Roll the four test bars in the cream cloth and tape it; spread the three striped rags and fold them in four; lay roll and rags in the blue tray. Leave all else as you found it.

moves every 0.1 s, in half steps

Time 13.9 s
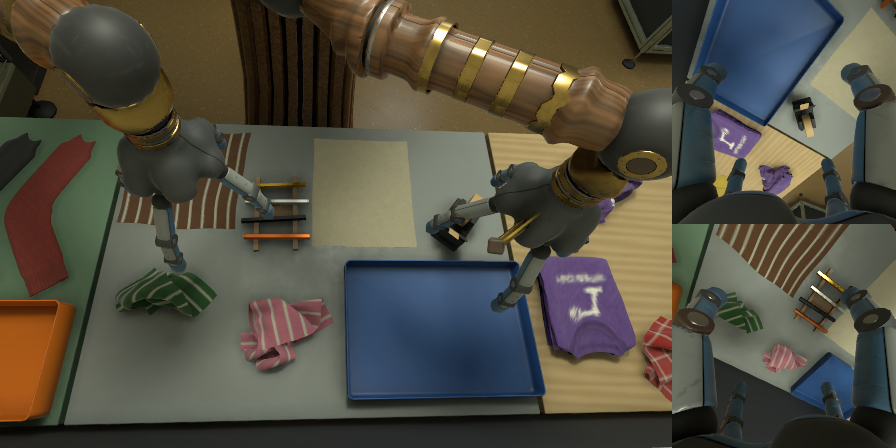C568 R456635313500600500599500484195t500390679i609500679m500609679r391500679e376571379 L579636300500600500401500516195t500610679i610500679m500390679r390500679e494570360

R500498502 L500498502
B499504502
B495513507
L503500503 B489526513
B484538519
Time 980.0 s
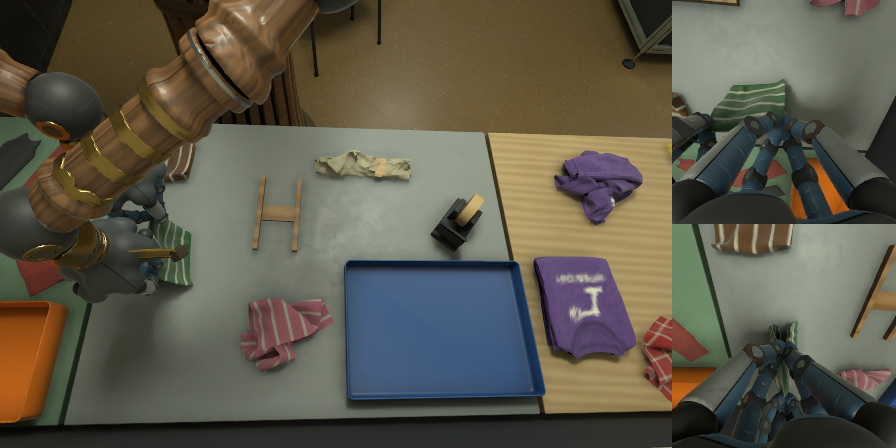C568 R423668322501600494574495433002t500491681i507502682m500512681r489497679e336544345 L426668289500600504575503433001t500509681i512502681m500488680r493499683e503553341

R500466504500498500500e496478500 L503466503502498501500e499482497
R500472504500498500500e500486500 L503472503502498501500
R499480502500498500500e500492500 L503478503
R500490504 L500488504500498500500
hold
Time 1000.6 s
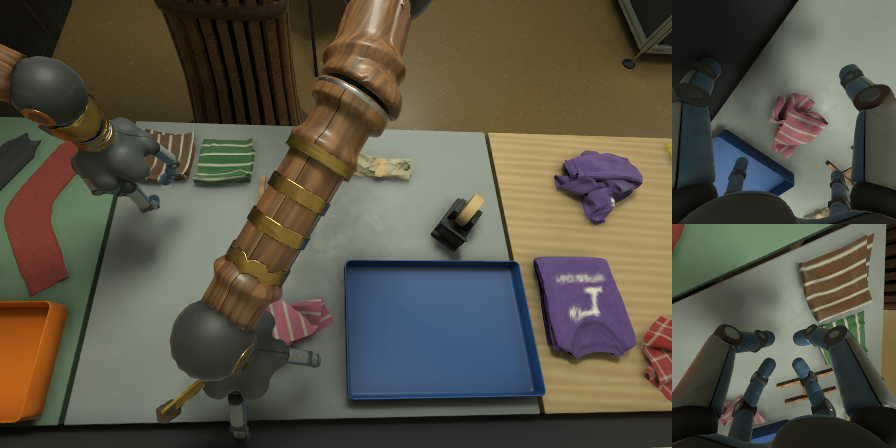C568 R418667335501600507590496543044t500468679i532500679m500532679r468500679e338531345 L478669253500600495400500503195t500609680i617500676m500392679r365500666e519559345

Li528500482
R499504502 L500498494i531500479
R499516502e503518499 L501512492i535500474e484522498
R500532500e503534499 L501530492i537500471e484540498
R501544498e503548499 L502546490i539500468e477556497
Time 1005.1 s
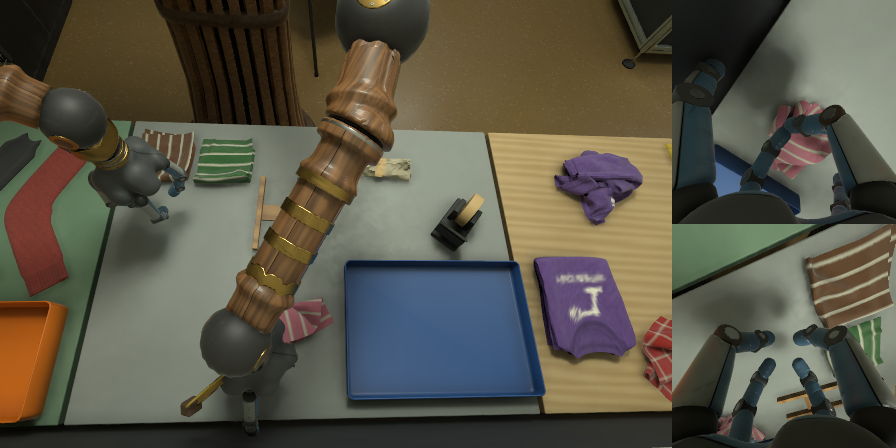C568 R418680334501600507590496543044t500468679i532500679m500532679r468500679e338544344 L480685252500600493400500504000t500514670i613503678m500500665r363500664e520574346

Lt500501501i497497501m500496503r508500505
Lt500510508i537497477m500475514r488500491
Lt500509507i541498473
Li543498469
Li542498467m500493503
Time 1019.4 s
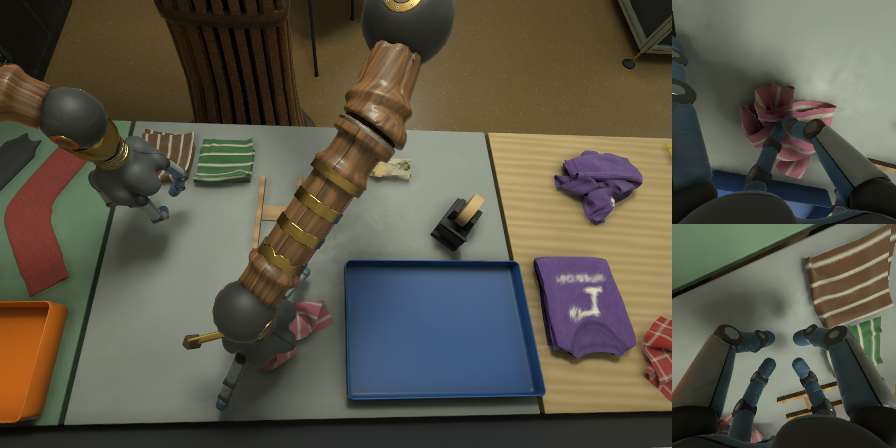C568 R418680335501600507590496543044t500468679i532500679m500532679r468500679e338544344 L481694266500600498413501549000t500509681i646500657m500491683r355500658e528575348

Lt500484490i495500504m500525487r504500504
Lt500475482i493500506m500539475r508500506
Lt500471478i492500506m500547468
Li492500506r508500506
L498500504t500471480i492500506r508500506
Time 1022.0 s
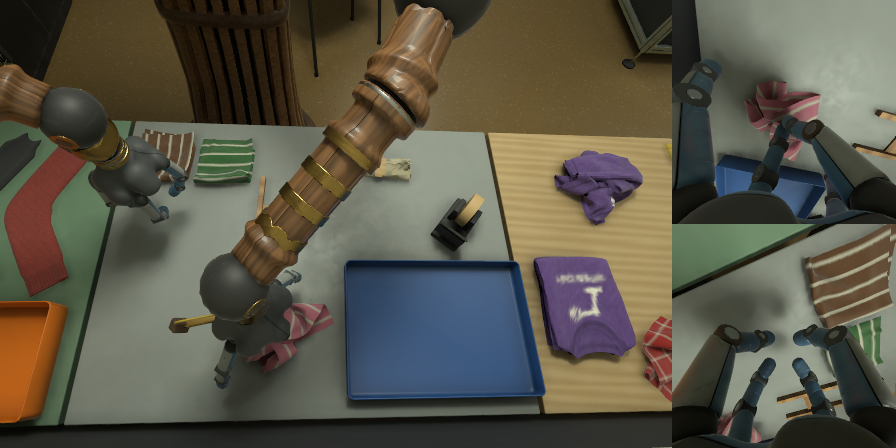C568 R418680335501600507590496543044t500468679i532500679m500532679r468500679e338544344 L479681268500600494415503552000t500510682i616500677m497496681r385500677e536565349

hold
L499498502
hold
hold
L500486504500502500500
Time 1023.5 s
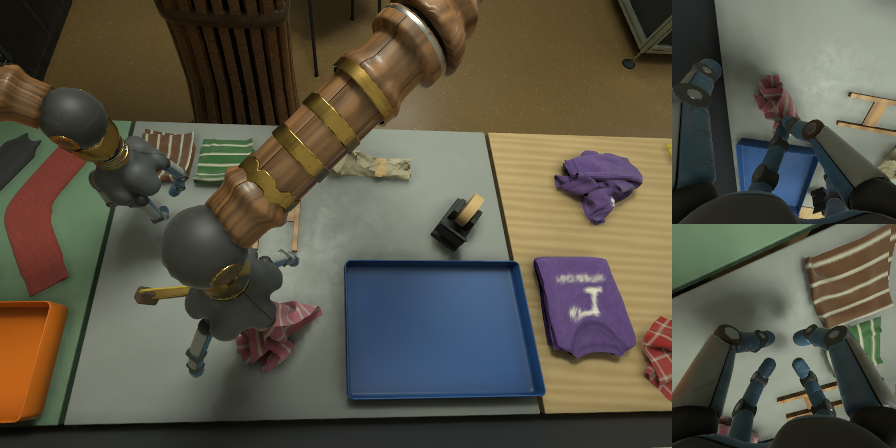C568 R418680335501600507590496543044t500468679i532500679m500532679r468500679e338544344 L476658272500600493420504560000t500510682i616500677m497496681r385500677e542548351

L486444514497506501500
L482446516497506501500e501470503
L482446518497506501500
L476442520497506501500
L474442520497506501500
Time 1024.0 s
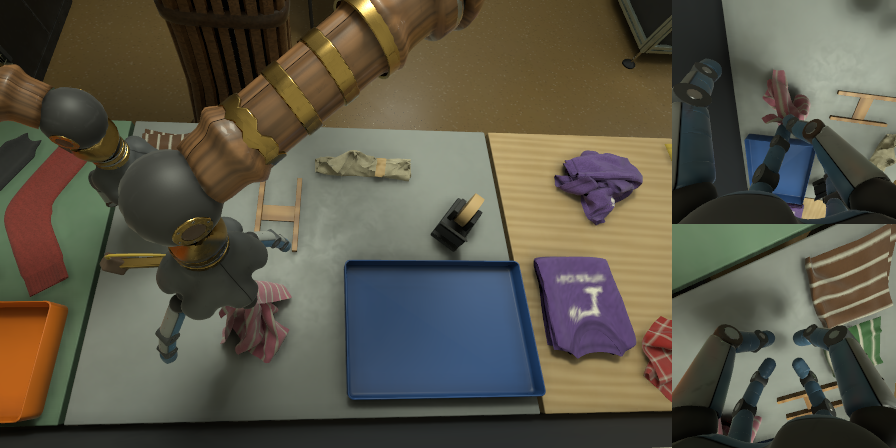C568 R418680335501600507590496543044t500468679i532500679m500532679r468500679e338544344 L471641276499599489424506565000t500511682i616500677m496498680r385500677e544538353

L472444521497506501500e495468502
L471446523497504501500
L473450523498504499500
L476452522497506501500
L476454522497506501500
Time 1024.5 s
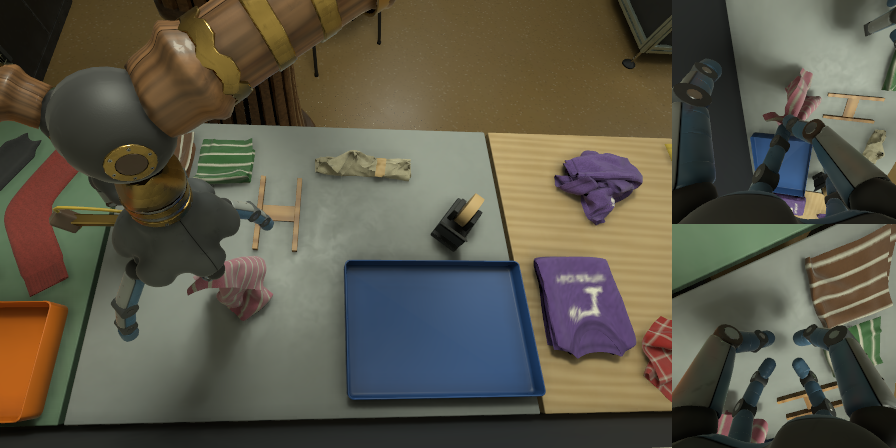C568 R418680335501600507590496543044t500468679i532500679m500532679r468500679e338544344 L464627282497599486428508569000t500511682i616500677m496498680r385500677e545529354

L476458522497504501500e493476501
L473458523497502503500
L472458525497502503500
L473460528497504501500
L471458527497504501500
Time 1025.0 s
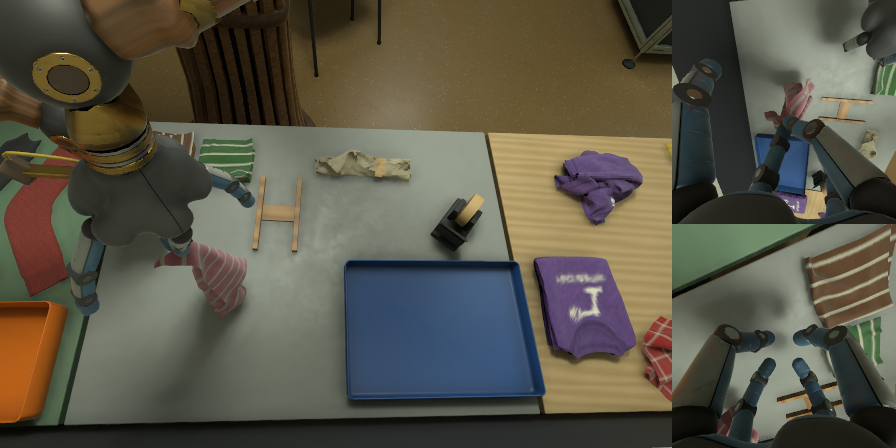C568 R418680335501600507590496543044t500468679i532500679m500532679r468500679e338544344 L457616288496598483429509570000t500511682i616500677m496498680r385500677e544522356

L472462525
L473466523498502504500e489484500
L476470522497502503500
L482474518497502501500
L484480517499502502500
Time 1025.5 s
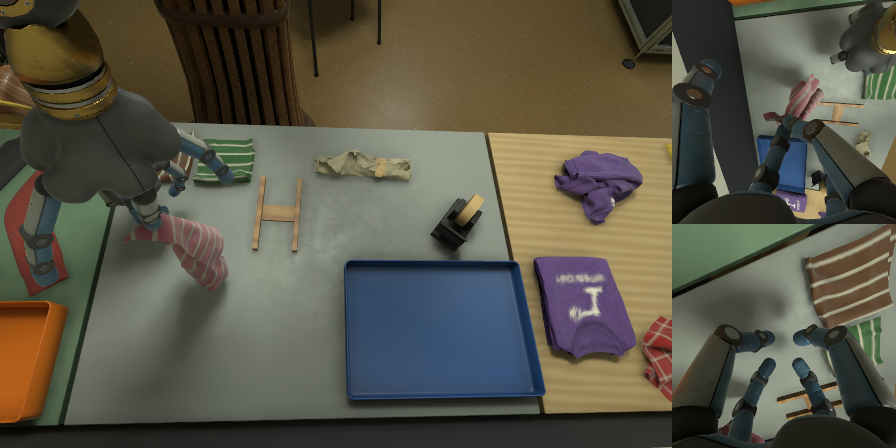C568 R418680335501600507590496543044t500468679i532500679m500532679r468500679e338544344 L450608293494598480431510571000t500511682i616500677m496498680r385500677e543516357

L488484512499502502500
hold
L498496504
hold
hold
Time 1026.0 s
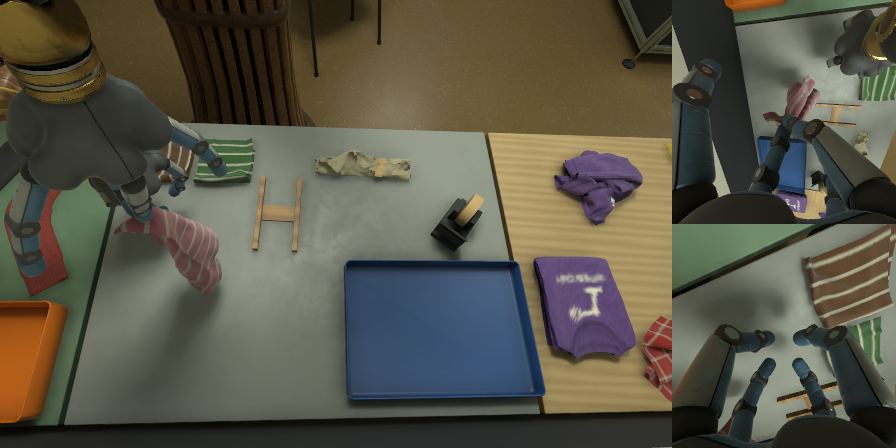C568 R418680335501600507590496543044t500468679i532500679m500532679r468500679e338544344 L448606294493598480431509572000t500511682i616500677m496498680r385500677e543515358

hold
hold
hold
hold
hold
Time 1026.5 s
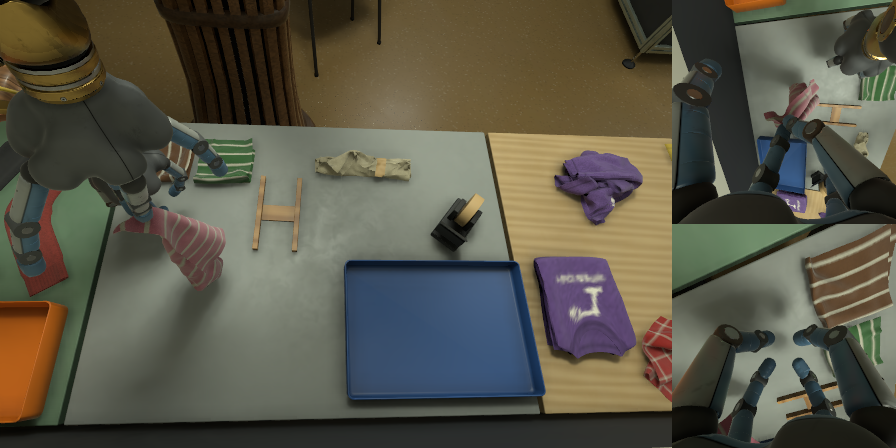C568 R418680335501600507590496543044t500468679i532500679m500532679r468500679e338544344 L448606295493598480431509572000t500511682i616500677m496498680r385500677e543515358

hold
hold
hold
hold
hold
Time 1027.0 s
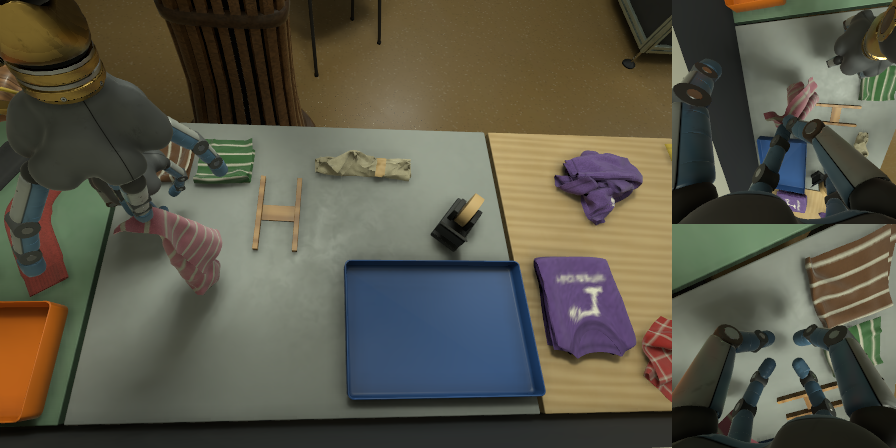C568 R418680335501600507590496543044t500468679i532500679m500532679r468500679e338544344 L448606294493598480431509572000t500511682i616500677m496498680r385500677e543515358

hold
hold
hold
hold
hold
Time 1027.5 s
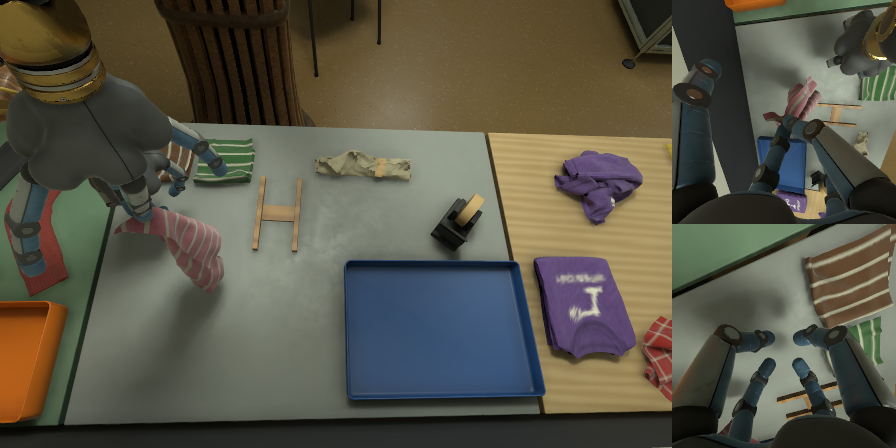C568 R418680335501600507590496543044t500468679i532500679m500532679r468500679e338544344 L448606294493598480431509572000t500511682i616500677m496498680r385500677e543515358

hold
hold
hold
hold
hold
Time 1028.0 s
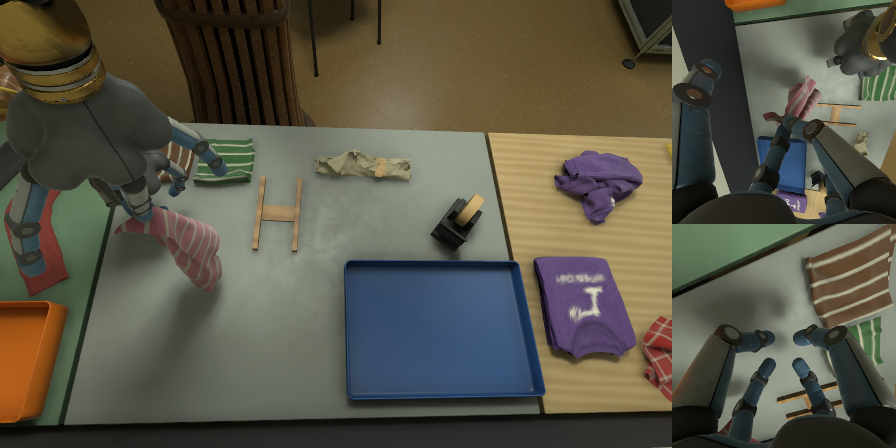C568 R418680335501600507590496543044t500468679i532500679m500532679r468500679e338544344 L448606294493598480431509572000t500511682i616500677m496498680r385500677e543515358

hold
hold
hold
hold
hold
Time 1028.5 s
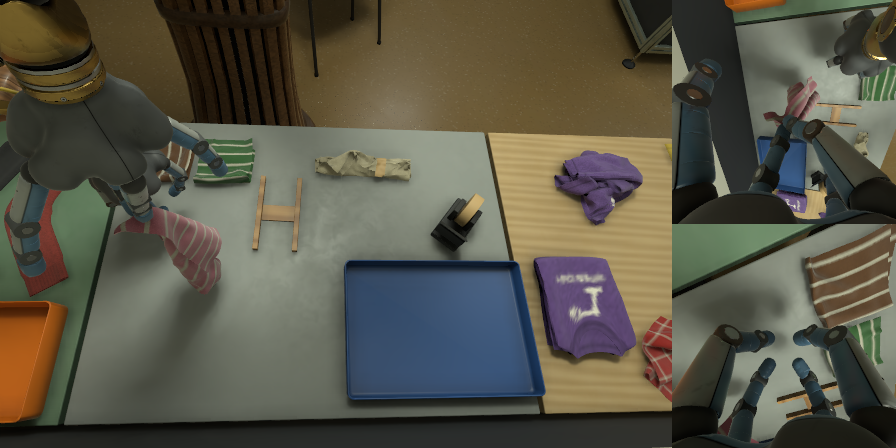C568 R418680335501600507590496543044t500468679i532500679m500532679r468500679e338544344 L448606294493598480431509572000t500511682i616500677m496498680r385500677e543515358

hold
hold
hold
hold
hold
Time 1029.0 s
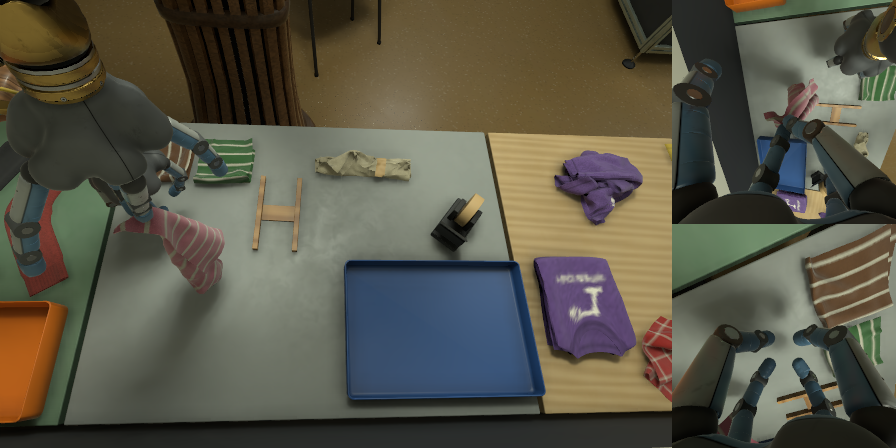C568 R418680335501600507590496543044t500468679i532500679m500532679r468500679e338544344 L448606294493598480431509572000t500511682i616500677m496498680r385500677e543515358

hold
hold
hold
hold
hold
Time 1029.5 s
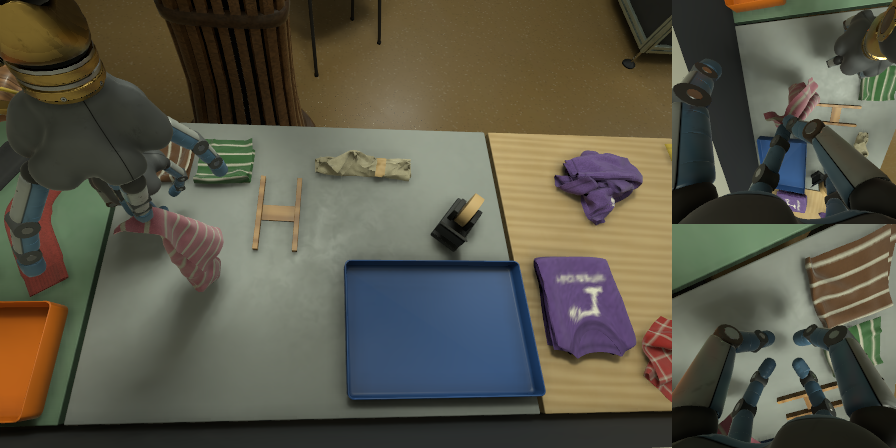C568 R418680335501600507590496543044t500468679i532500679m500532679r468500679e338544344 L448606294493598480431509572000t500511682i616500677m496498680r385500677e543515358

hold
hold
hold
hold
hold
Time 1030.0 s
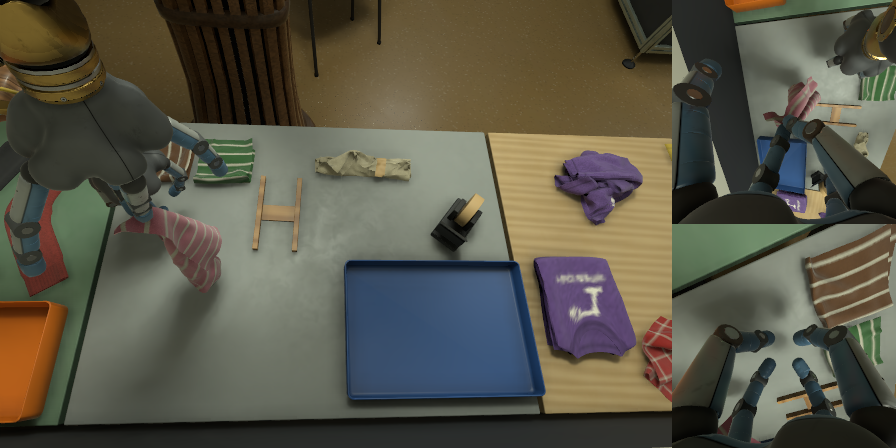C568 R418680335501600507590496543044t500468679i532500679m500532679r468500679e338544344 L448606294493598480431509572000t500511682i616500677m496498680r385500677e543515358

hold
hold
hold
hold
hold
hold
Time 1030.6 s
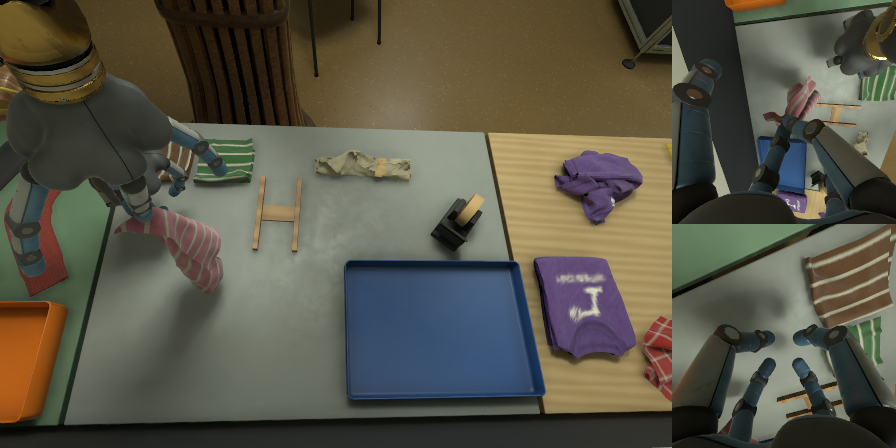C568 R418680335501600507590496543044t500468679i532500679m500532679r468500679e338544344 L448606294493598480431509572000t500511682i616500677m496498680r385500677e543515358

R497494497500498496500
R496490490500494489500
R494488482500490485500
R494486478501488481500
R495482476500488478500
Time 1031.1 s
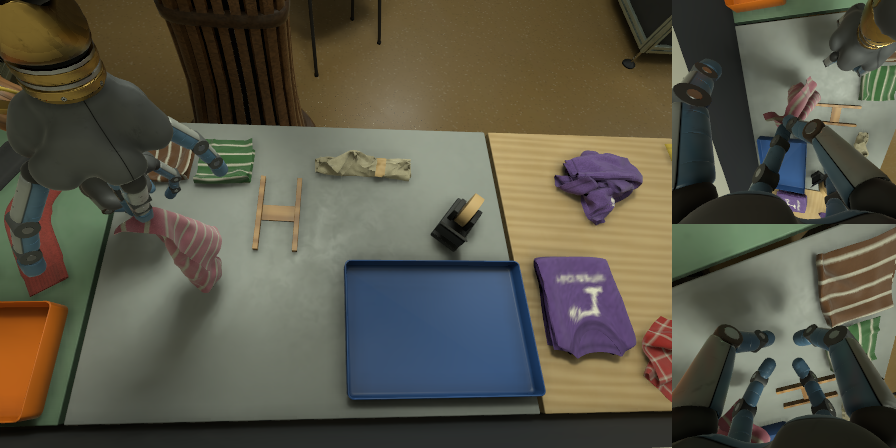C568 R418678331509599507587489548044t500468679i532500679m500532679r468500679e330545347 L448606295493598480431509572000t500511682i616500677m496498680r385500677e543515358

R494482474501486477500
R494482472501484472500e440534529
R495480470502484470500
R495478470501484472500
R495480470501484472500
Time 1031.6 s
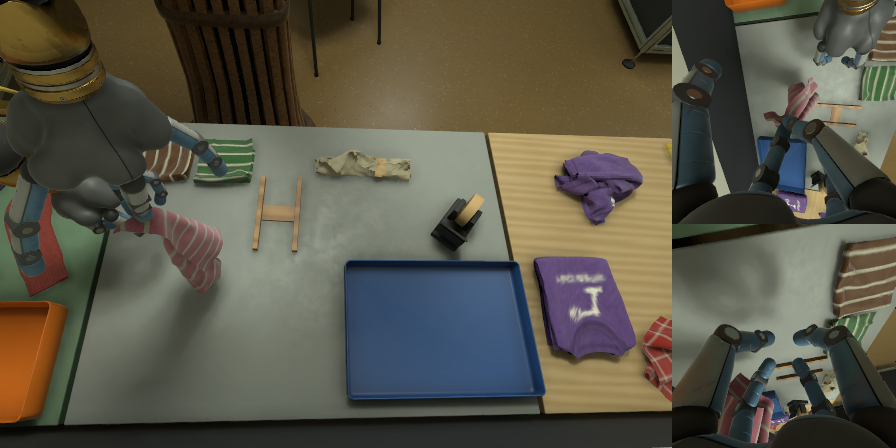C568 R417672323533594512573467560044t500468679i532500679m500532679r468500679e314553356 L448606295493598480431509572000t500511682i616500677m496498680r385500677e543515358

R495482470501482472500
R497482471501484472500e468570530
R501482472500486470500e475568529
R505482472498486469500
R509482469494486467500
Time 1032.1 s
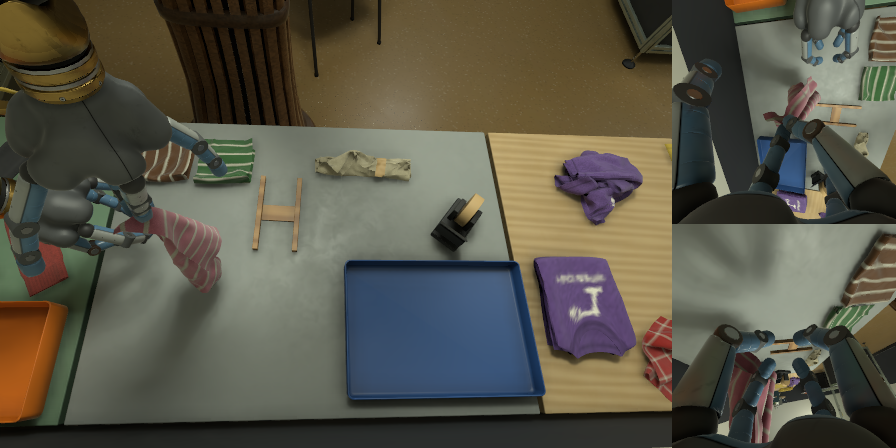C568 R417667314555582518551450570044t500468679i532500679m500532679r468500679e305570364 L448606294493598480431509572000t500511682i616500677m496498680r385500677e543515358

R513482469495488465500
R515482469495488465500
R519482471494486467500e525572508
R520482474495488470500e532562500
R519484475496490472500e536554498
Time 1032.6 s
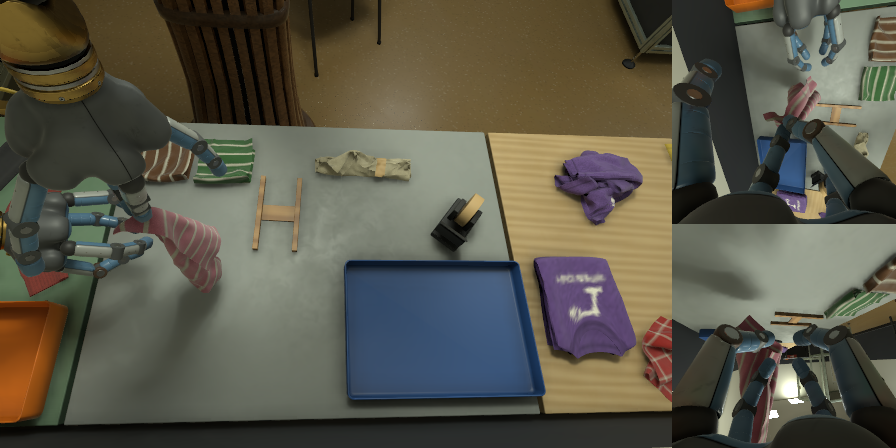C568 R422661305575563523525442577044t500468679i532500679m500532679r468500679e307590369 L448606294493598480431509572000t500511682i616500677m496498680r385500677e543515358

R517488481497492477500e534544497
R514492486499494482500e534532490
R509496495499496491500
hold
hold
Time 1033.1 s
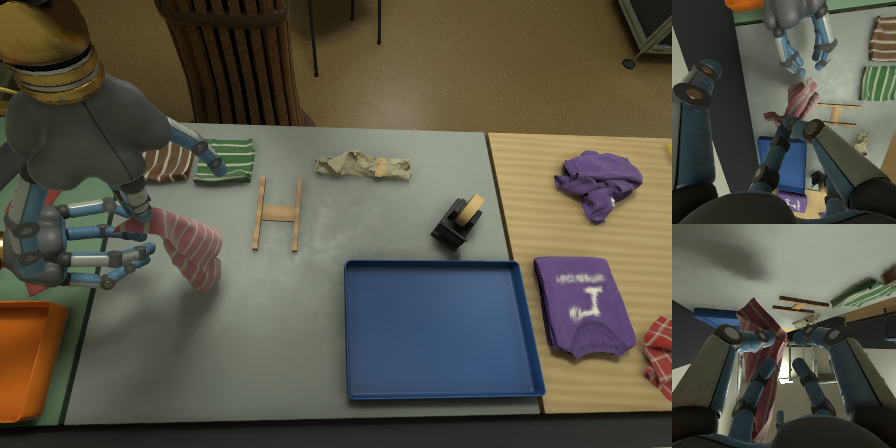C568 R425659302581553527513440579044t500468679i532500679m500532679r468500679e312596368 L448606294493598480431509572000t500511682i616500677m496498680r385500677e543515358

hold
hold
R501498503
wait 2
R515500506t500502500i499500500m500499500r501500500
R528502510t500506498i492500497m500492497r509500497
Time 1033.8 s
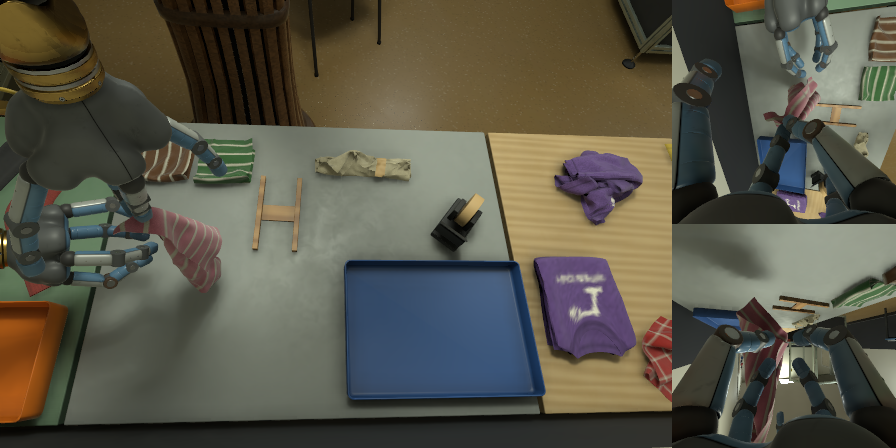C568 R427660302581553527513440579042t500469679i531500679m500531679r469500679e312596368 L448606294493598480431509572000t500511682i616500677m496498680r385500677e543515358

R534502512t500502500i498500500m500498500r502500500
R532500511t500503499i495500498m500495498r505500498
R530500510t500511495i485500493m500484493r515500493e517502490
R527500509t500501500i500500501m500500501r500500501e515500489
R523498507t500505498i492500497m500492497r508500497e515502491
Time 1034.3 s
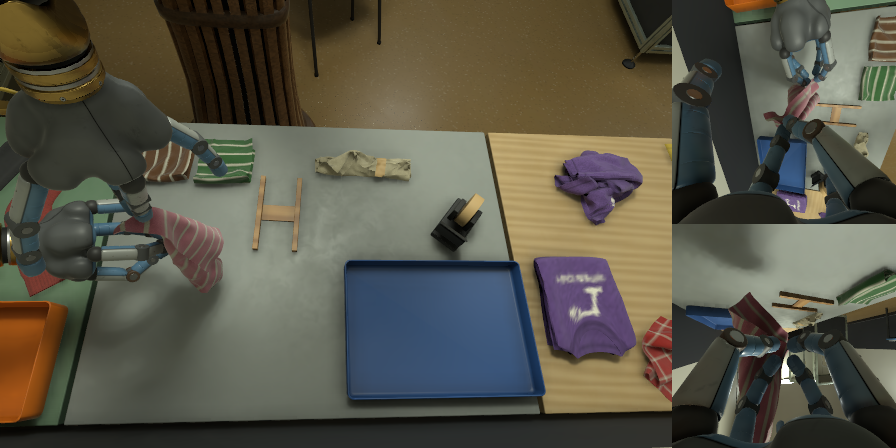C568 R435660305581553526513440579025t500477676i522500675m500521676r479500676e316597367 L448606295493598480431509572000t500511682i616500677m496498680r385500677e543515358

R520496508t500494504i508500505m500508505r492500505e514504493
R517496507m500506503r494500503e513502495
R511498505e511502494
Re509502495
Rt500499500
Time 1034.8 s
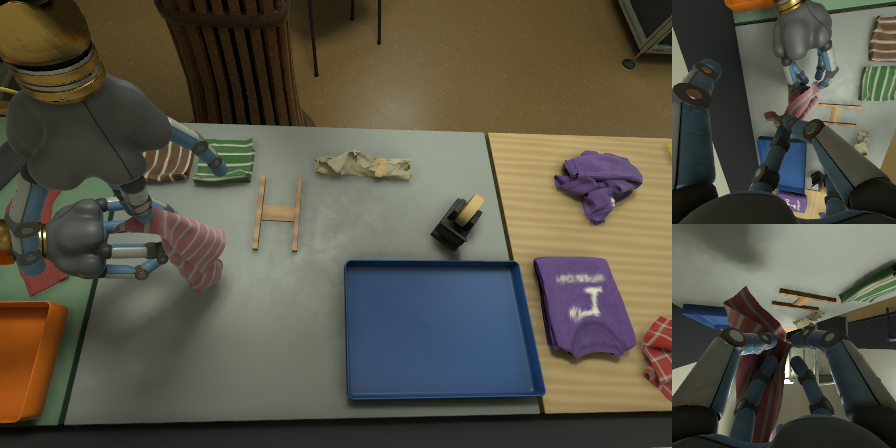C568 R438660305581553526513440579035t500473679i527500679m500527679r473500679e317597366 L448606295493598480431509572000t500511682i616500677m496498680r385500677e543515358

R501498503
hold
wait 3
R503500503500506500500
R507500503500512500500
R509498504500516500500
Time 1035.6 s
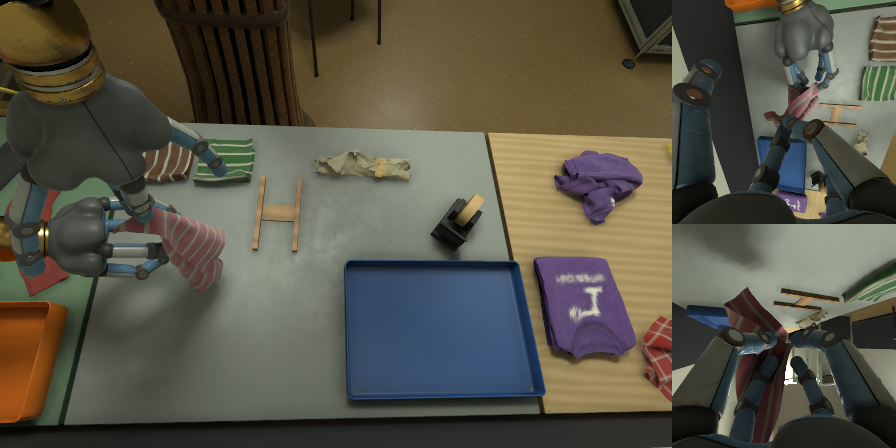C568 R438660305581553524516440579035t500472679i527500679m500527679r473500679e315598367 L448606294493598480431509572000t500511682i616500677m496498680r385500677e543515358

R509496504498518499500
R509498504498516499500e486502512
R507500503500514500500e494500504
R506498502500508500500e499502502
Re505504498
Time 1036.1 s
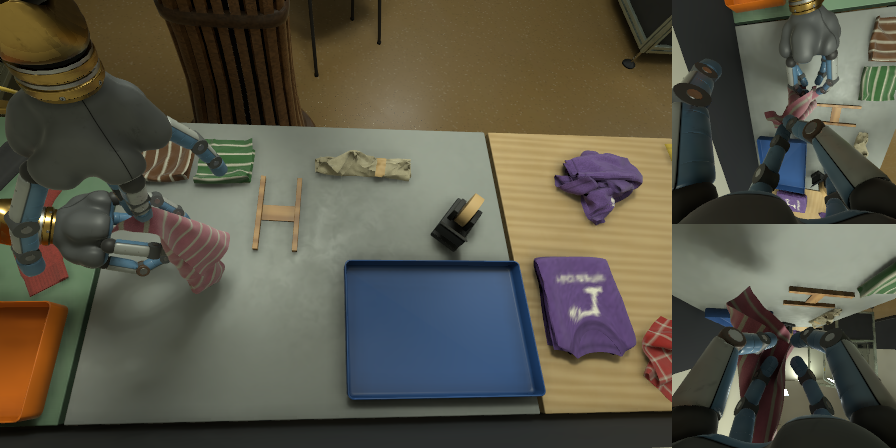C568 R441660305584553512526440576036t500472679i527500679m500527679r473500679e311598370 L448606295493598480431509572000t500511682i616500677m496498680r385500677e543515358

hold
hold
hold
Rt500505500i495500500m500495500r505500500
R503498503
Rt500506500i494500500m500495500r505500500
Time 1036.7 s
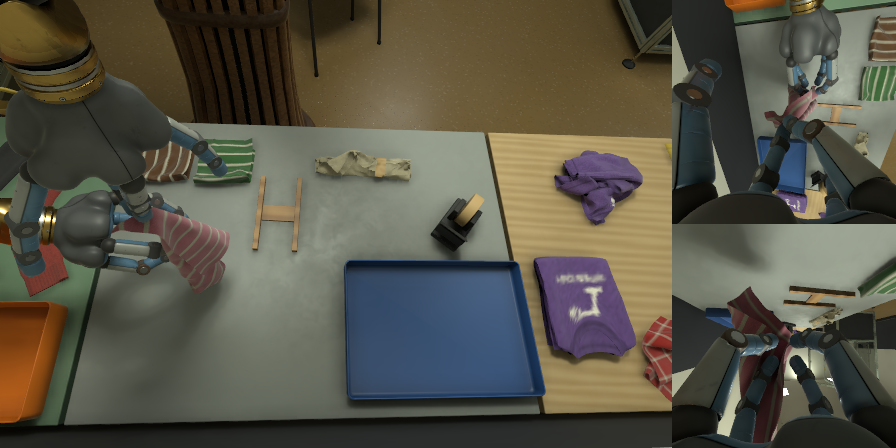C568 R441660305584553512526440576029t500476679i524500679m500524679r476500679e311598371 L448606295493598480431509572000t500511682i616500677m496498680r385500677e543515358

R503498503t500506500i494500500m500495500r505500500
R503496503t500505500i494500500m500495500r505500500
R503496503t500506500i494500500m500495500r505500500
R503496503t500506500i494500500m500494500r505500500
Rt500506500i494500500m500494500r505500500
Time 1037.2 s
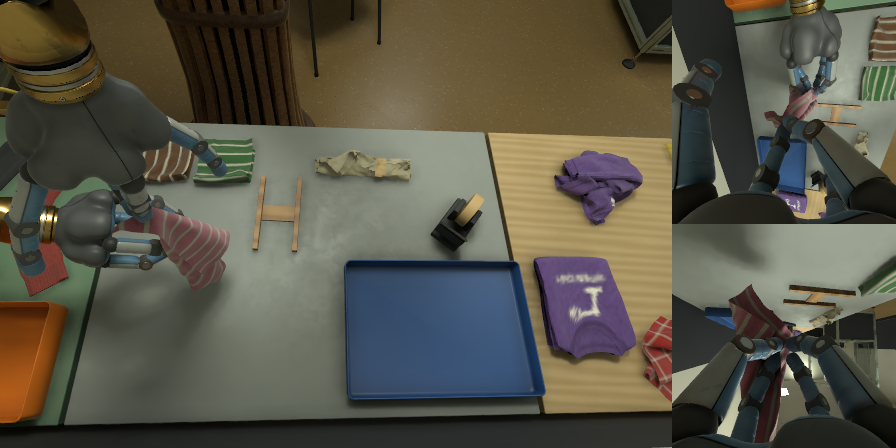C568 R442660305584553512526440576013t500485679i516500680m500517679r483500679e311598370 L448606294493598480431509572000t500511682i616500677m496498680r385500677e543515358

Rt500506499i493500499m500494499r506500499
Rt500506500i493500499m500494500r506500500
Rt500506500i493500499m500494500r506500500
Rt500507499i491500500m500493499r507500499
Rt500508499i490500499m500490500r509500500
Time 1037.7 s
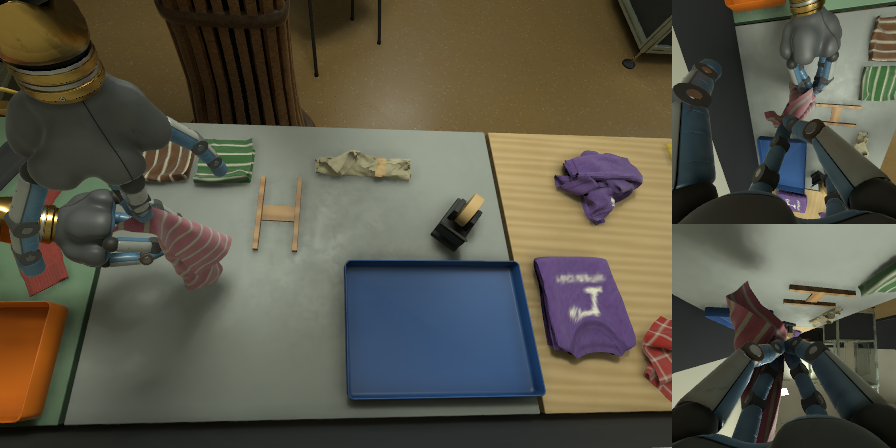C568 R442660306584553512526440576003t500490681i511500681m501513681r487500681e311598370 L448606294493598480431509572000t500511682i616500677m496498680r385500677e543515358

Rt500508499m499489499r511500499
Rt500508498m499489497r512500497
Rt500516492i477499488m499477488r522501487
Rt500526485i462499478m499463477r536501477
Rt500532479i453499468m498453467r545501467
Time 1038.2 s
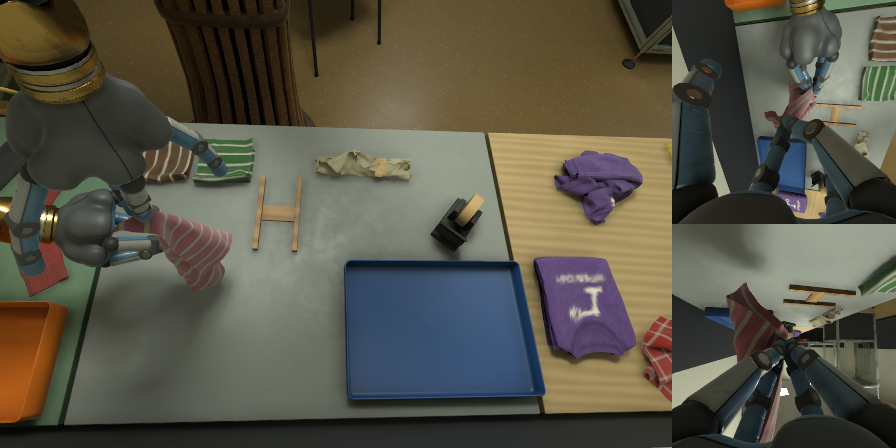C568 R442660306584553512526440576000t500493682i510501684m501511684r488499684e311598370 L448606294493598480431509572000t500511682i616500677m496498680r385500677e543515358

hold
hold
hold
hold
hold
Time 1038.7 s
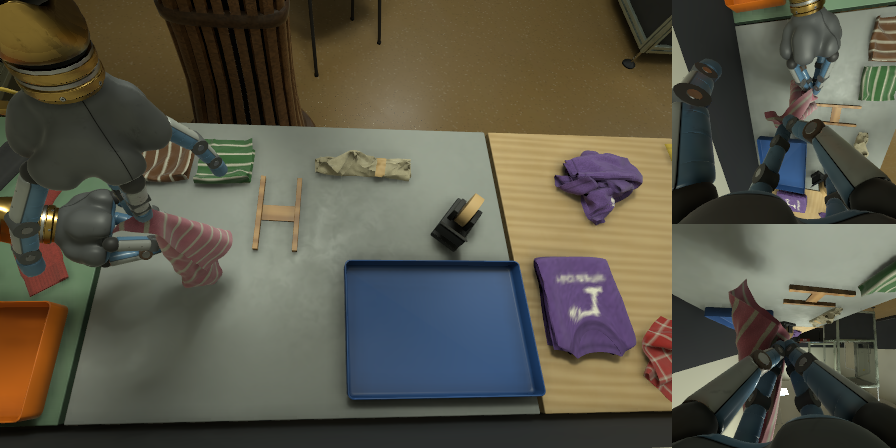C568 R442660306584553512526440576000t500493682i510502684m500511684r488500684e311598370 L448606294493598480431509572000t500511682i616500677m496498680r385500677e543515358

hold
hold
hold
hold
hold
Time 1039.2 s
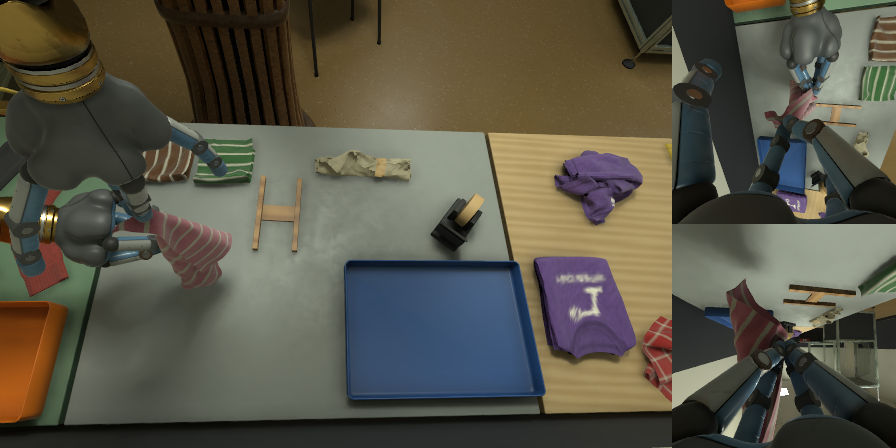C568 R442660306584553512526440576000t500493682i510502684m500511684r488500684e311598370 L448606294493598480431509572000t500511682i616500677m496498680r385500677e543515358

hold
hold
hold
hold
hold
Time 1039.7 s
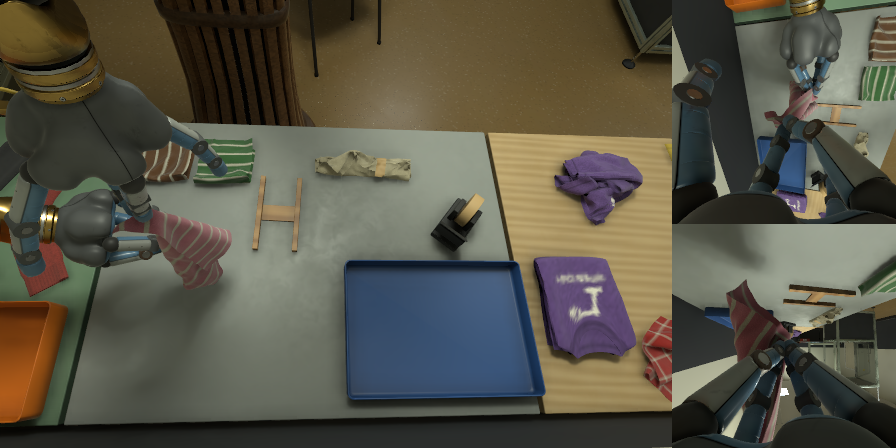C568 R442660306584553512526440576000t500493682i510502684m500511684r488500684e311598370 L448606294493598480431509572000t500511682i616500677m496498680r385500677e543515358

hold
R503498503500502500500
R502494510501506503500
R503488519500510504500 L502498501500498500500
R502484527501516507500e474462500 L503498499500494500500
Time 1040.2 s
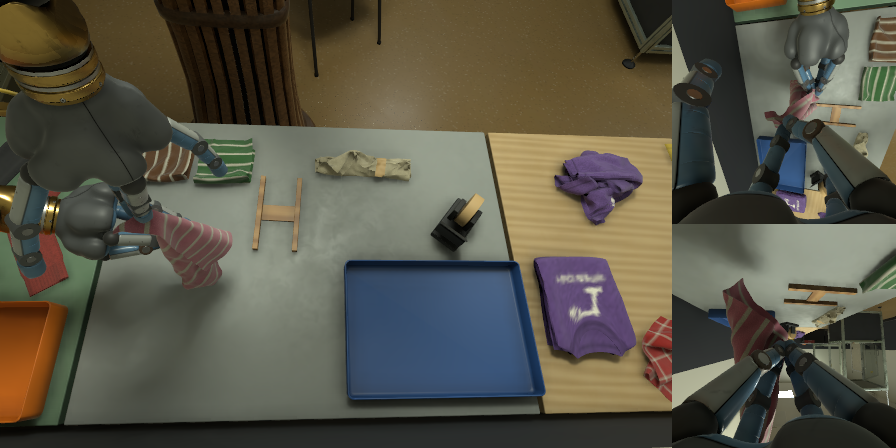C568 R442658308584554507532441574000t500493682i510502684m500511684r488500684e309596371 L448606294493598480430509571000t500511682i616500677m496498680r385500677e543515358

R504482532502520510500e470442494 L504498500500494500500
R505478535502522512500e474422485 L505498498500494500500
R506476537502524512500e481404477 L506498496500494500500
R508478534501522509500e494402472 L505498498500494500500
R507482529501518509500e506408470 L505498498502494501500
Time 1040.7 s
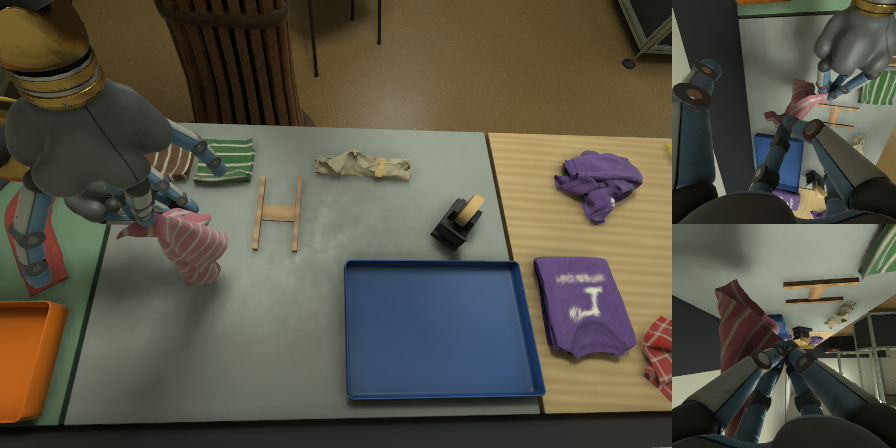C568 R443654315579561493551443565000t500493682i510502684m500511684r488500684e302572367 L449606293494598480427509567000t500511682i616500677m496498680r385500677e543515357

R506482526501516509500e518408468 L505498498502494501500
R505484524501516507500e516426476 L504498500500496500500
R506486522502514505500e515456485 L504500500500496500500
R507488525504512506500e503496497 L503498499500496500500
R508486523502512505500e492524508 L503498499500496500500
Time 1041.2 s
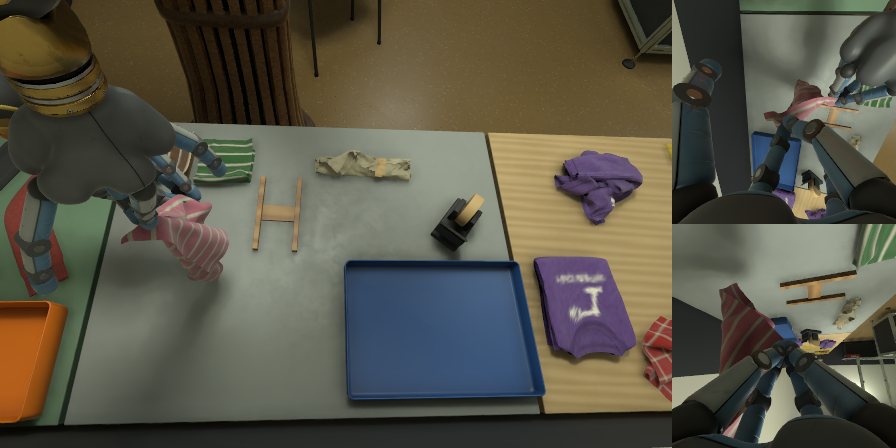C568 R444650320573567483563446556000t500493682i510502684m500512684r488500684e304557362 L450606292495598481424508564000t500511682i616500677m496498680r385500677e542515357

R507486520501514507500e487552516 L503498499500496500500
R508482523501520509500e488564519 L503498497500494500500
R511476526504524510500e502562512 L506498496500492500500
R513474525507528514500e515542495 L509500495502490501500
R514474523511530515500m500453467e533520479 L509502493502488501500t500467479
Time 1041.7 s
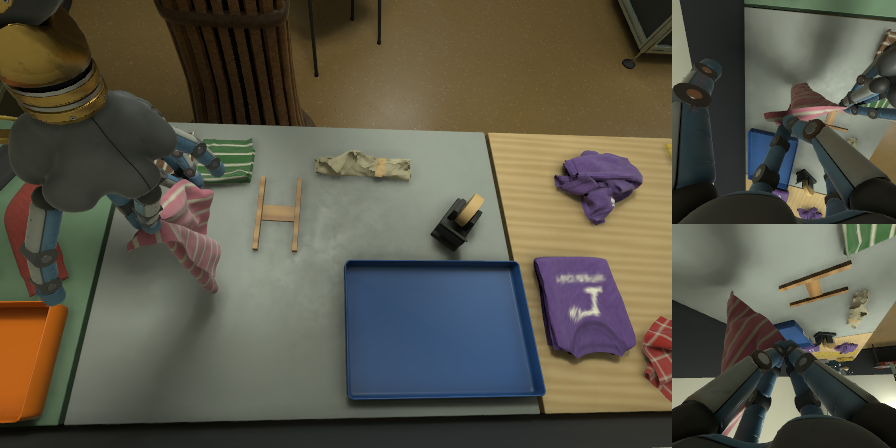C568 R446645326560575472579451538000t500493682i510502684m500512684r488500684e303572366 L452606290496598482419507558000t500511682i616500677m496498680r385500677e542515357

R517474522513528516500e541508469 L510504491502488501500
R519474523514528514500e553494461 L508504490502488501500
R519472523514528514500e559488457 L508508492504488502500t500466479
R519472521513528516500e565480453 L508508492504488500500
R520472519513528516500 L510510491503488499500
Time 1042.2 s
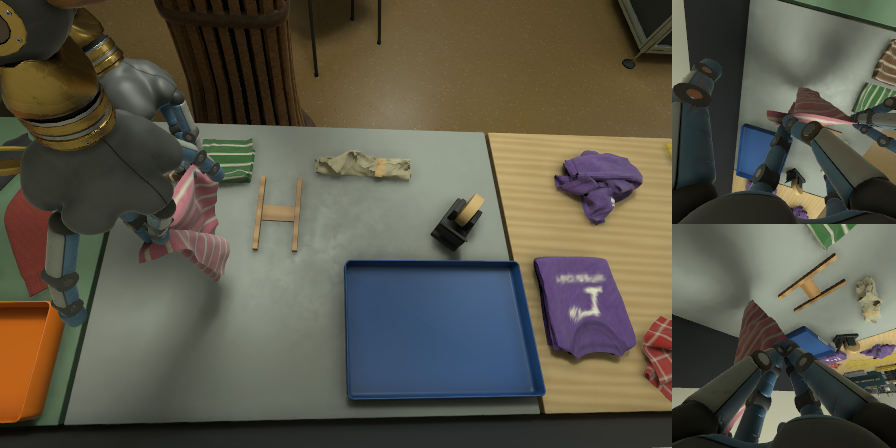C568 R450638331542585468591459509000t500494682i510502684m500512684r488500684e315571357 L454608287498599485413505548000t500511683i616500677m496498680r385500677e541517356

R521472517513528516500 L510510491502488501500
R521476517515528517500 L510510491502488501500
R521478513515528517500 L510510491503488499500
R520478508514528514500 L509512493503488499500
R518478508514528514500 L509512493502488501500
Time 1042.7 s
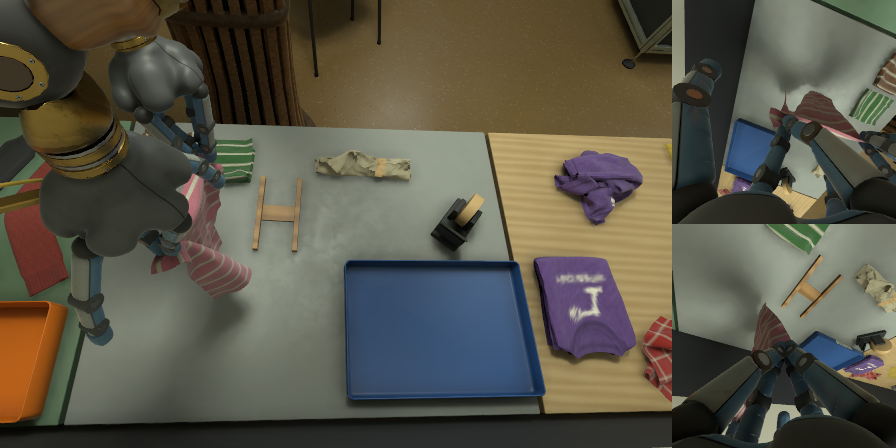C568 R454632334523593471594471483000t500494682i510502684m500512684r488500684e334564346 L457611285499599487408504539000t500511683i616500677m496498680r385500677e540519354

R517480505515526511500e557480478 L509514493502490501500e492510492
R516482502517524507500 L509516493502492501500
R515482500517526505500 L509516493502492501500
R517482501517526505500 L509520493503490499500
R518484499517526507500 L511522494503490499500
